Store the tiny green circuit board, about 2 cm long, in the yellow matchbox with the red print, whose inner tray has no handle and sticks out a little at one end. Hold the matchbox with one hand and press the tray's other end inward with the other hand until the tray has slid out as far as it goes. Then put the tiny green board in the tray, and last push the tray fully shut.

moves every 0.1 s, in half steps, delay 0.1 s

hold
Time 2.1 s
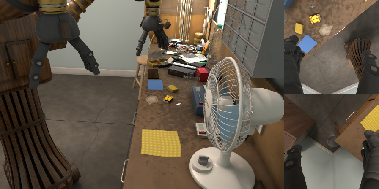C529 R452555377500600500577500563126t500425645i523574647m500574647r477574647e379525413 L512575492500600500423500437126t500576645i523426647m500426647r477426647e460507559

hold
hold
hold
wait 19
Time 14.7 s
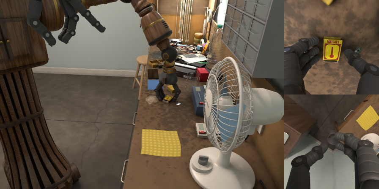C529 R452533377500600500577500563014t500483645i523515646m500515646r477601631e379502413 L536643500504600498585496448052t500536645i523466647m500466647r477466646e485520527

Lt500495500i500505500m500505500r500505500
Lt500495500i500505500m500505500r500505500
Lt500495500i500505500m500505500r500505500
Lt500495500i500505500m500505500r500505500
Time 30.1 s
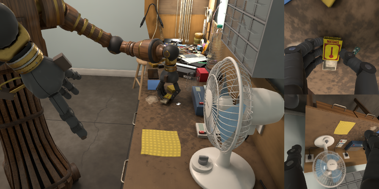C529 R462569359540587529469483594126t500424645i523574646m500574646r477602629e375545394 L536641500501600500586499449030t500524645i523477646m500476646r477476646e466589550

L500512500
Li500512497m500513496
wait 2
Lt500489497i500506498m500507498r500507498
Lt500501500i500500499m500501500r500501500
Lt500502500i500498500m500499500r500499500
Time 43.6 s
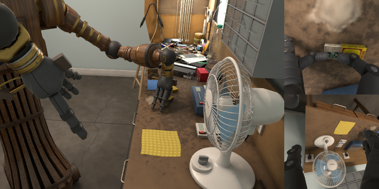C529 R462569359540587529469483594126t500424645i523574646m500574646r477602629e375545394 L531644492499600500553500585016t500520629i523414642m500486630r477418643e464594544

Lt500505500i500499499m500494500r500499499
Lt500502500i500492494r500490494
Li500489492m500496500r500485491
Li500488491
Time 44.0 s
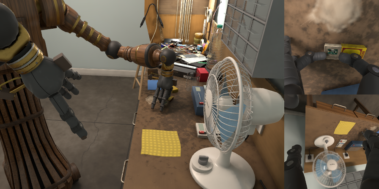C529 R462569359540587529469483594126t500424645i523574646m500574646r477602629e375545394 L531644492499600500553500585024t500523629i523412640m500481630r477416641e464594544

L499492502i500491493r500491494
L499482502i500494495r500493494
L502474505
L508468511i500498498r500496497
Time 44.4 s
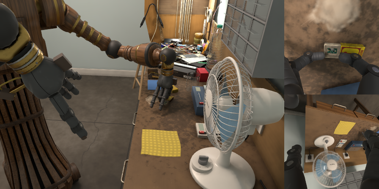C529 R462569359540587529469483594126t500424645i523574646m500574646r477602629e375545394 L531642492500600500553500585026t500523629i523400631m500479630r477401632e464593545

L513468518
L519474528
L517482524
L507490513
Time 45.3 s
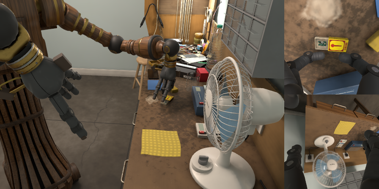C529 R462569359540587529469483594126t500424645i523574646m500574646r477602629e375545394 L535634498499600500553500585026t500523629i523398629m500479630r477397629e467588549

Lt500530518m500468518
Lt500541515m500459514
Lt500540506m500465505
Lm500478499
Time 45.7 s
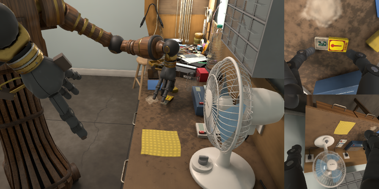C529 R462569359540587529469483594126t500424645i523574646m500574646r477602629e375545394 L535634498499600500553500585081t500548646i523398629m500450648r477397629e467588549

Lt500515497m500488498
Lt500506498
hold
L500502500t500493500m500508500
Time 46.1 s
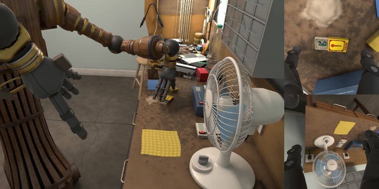C529 R462569359540587529469483594126t500424645i523574646m500574646r477602629e375545394 L535634498499600500553500585126t500574645i523398629m500427647r477397629e467588549

L500506500t500489500m500512500
L500510500t500489499m500511499
L500514500t500491499m500510499
L499518502t500493499m500511499
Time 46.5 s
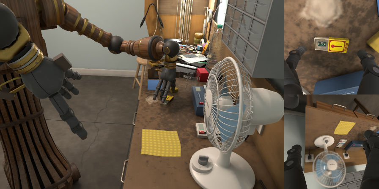C529 R462569359540587529469483594126t500424645i523574646m500574646r477602629e375545394 L535636498500600500553500585109t500565646i523398629m500438647r477397629e467588548

L499520502t500494500m500512500
L498518499t500494500m500513500
L498518499t500493500m500513501
L499516502t500492499m500512500
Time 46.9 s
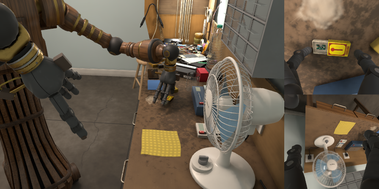C529 R462569359540587529469483594126t500424645i523574646m500574646r477602629e375545394 L535640498499600500553500585088t500557645i523398629m500452646r477397629e466590548

L499512502t500491500m500512500
L501512503t500491500m500512500
Lt500502500m500512500
Lt500504500m500512501
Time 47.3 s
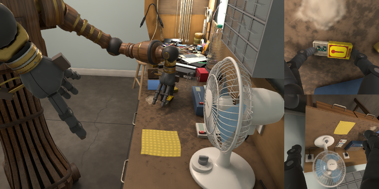C529 R462569359540587529469483594126t500424645i523574646m500574646r477602629e375545394 L535642497499600499553501585073t500550645i523398629m500459646r477397629e466590547

Lm500512501
hold
Lm500512500
L503512508m500512500
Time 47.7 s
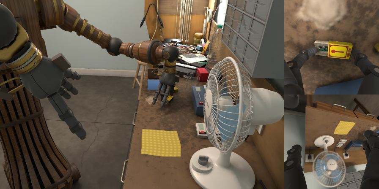C529 R462569359540587529469483594126t500424645i523574646m500574646r477602629e375545394 L535641497499600499554502584074t500553645i523398629m500462647r477397629e466590547

L504512509t500494500m500503500
L506512510t500488500i500503503m500511499r500502502
L505512512t500484500i500506505m500519497r500505504
Lt500485499i500506505m500523496r500508506
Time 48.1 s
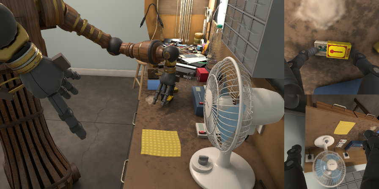C529 R462569359540587529469483594126t500424645i523574646m500574646r477602629e375545394 L535642498499600499553502585067t500547645i523399630m500462646r477398630e466590547

L504510509t500487499i500506505m500522496r500507505
L504508506t500487498i500506505m500515497r500506505
L504500506t500487498i500507505r500507504
L503500508t500487498m500514498r500507504
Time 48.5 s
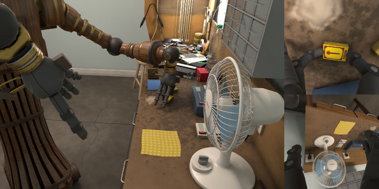C529 R462569359540587529469483594126t500424645i523574646m500574646r477602629e375545394 L536643499499600500553501585044t500538645i523406636m500476644r477406637e466590548

L505502507m500517496r500506504
L505504507i500505503r500507504
L504504506t500490498i500505503r500507504
L502504505
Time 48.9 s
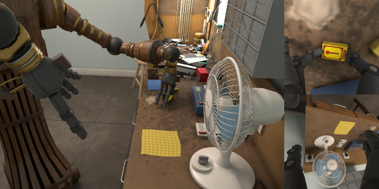C529 R462569359540587529469483594126t500424645i523574646m500574646r477602629e375545394 L537642500499600500553501585043t500536645i523412640m500475645r477416642e466590548

L502504505i500504502r500504502
hold
Li500503501r500503501
Li500503501
Li500504502
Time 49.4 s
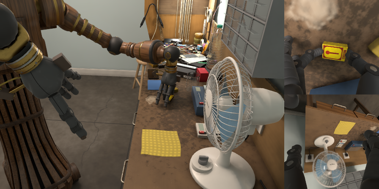C529 R462569359540587529469483594126t500424645i523574646m500574646r477602629e375545394 L537642500499600500553501585043t500536645i523419644m500475645r477422645e466590548

hold
Lt500495499i500501500m500509498
L501502503t500501500i500498499m500501500
L501498503t500501500m500499500
L501496503t500503500m500498500
L499488502t500504500m500497500
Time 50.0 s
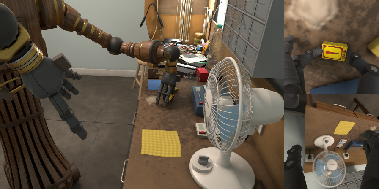C529 R462569359540587529469483594126t500424645i523574646m500574646r477602629e375545394 L537642500499600500553500585047t500538645i523419644m500473645r477422645e466589548

L497476501t500508500i500494497m500488501r500493497
L497464501t500515500i500487492m500480501r500484491
L496456503t500520500i500487491m500474501r500484490
L488448505t500525500i500487491m500472500r500487491
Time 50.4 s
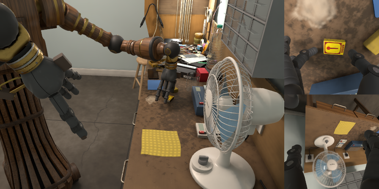C529 R462569359540587529469483594126t500424645i523574646m500574646r477602629e375544394 L536636501500600500553500585071t500548645i523411639m500459647r477412640e467588550

L474442507499498497500t500523501i500490493m500477501r500490492
L461444507t500515501i500493495m500482500r500493495
L454454506499502502500i500497497m500489499r500495496
L465468502500502504500t500506498r500497498
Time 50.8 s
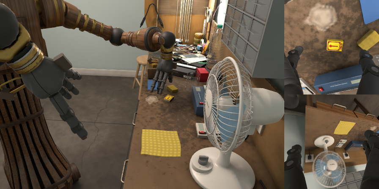C529 R462569359540587529469483594126t500424645i523574646m500574646r477602629e375544394 L530625502501600500553499585125t500572646i523399630m500429647r477400631e468580559

L484486501t500503499
Li500499499m500499500r500499499
hold
hold
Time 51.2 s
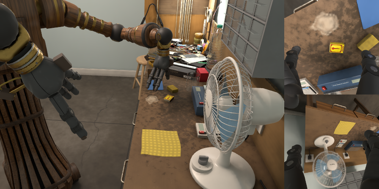C529 R462569359540587529469483594126t500424645i523574646m500574646r477602629e375545394 L527622502500600500553500585126t500575645i523398629m500426646r477398630e468575564

L506506501501500498500t500492500m500509500
L513512500t500488500m500512500
L515516501501498498500m500511499
L517516502t500491499m500511500
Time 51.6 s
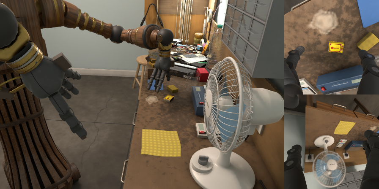C529 R462569359540587528469483594126t500424645i523574646m500574646r477602629e375545394 L529624502500600501553499585113t500566646i523398629m500436647r477401632e468577562

L515514501502500496500t500493499m500512500
L513514500t500494499m500512500
L513516500t500494500m500512500
L513518500503498499500t500493500m500512500
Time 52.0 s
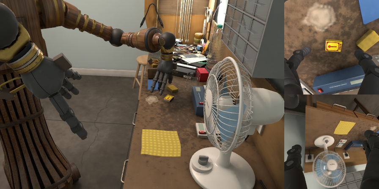C529 R462569359540587529469483594126t500424645i523574646m500574646r477602629e375545394 L532627502502600501553498585091t500558645i523398629m500450647r477401632e468581559

L513518500504498497500t500492500m500512500
L510518498t500491500m500512500
L510516498503500499500t500491500m500512500
L510518498503500499500t500491500m500512500
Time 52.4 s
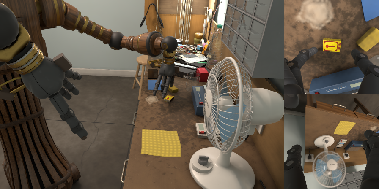C529 R462569359540587529469483594126t500424645i523574646m500574646r477602629e375545394 L535632502503600503552496585069t500550645i523398629m500464647r477401632e467584554

L508520497t500490500m500505500
L505520498501500498500t500491500m500505500
L504520500503500499500t500489500m500504500
L504520500t500489500
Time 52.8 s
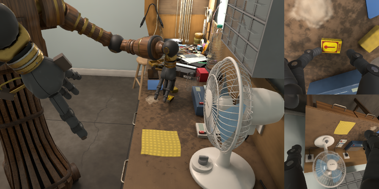C529 R462569359540587529469483594126t500424645i523574646m500574646r477602629e375545394 L537636502503600505552494585050t500540645i523398629m500472647r477401632e467587551

L503520499t500488500
L503520499t500497499i500501501m500506498r500497497
L501522498t500497500i500499500m500500499
L499524502t500496499i500500501m500503500
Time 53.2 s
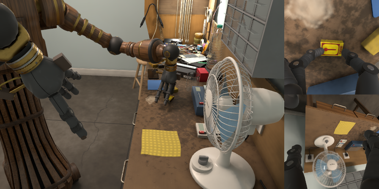C529 R462569359540587529469483594126t500424645i523574646m500574646r477602629e375545394 L538640501503600505552494585035t500531645i523398629m500478645r477401632e466589548

L500522504t500491498i500504504m500509499r500499499
L502520505t500486496i500507506m500515497r500502502
Lt500491498i500506505m500510499r500505504
Lt500495499i500506505m500504501r500506504
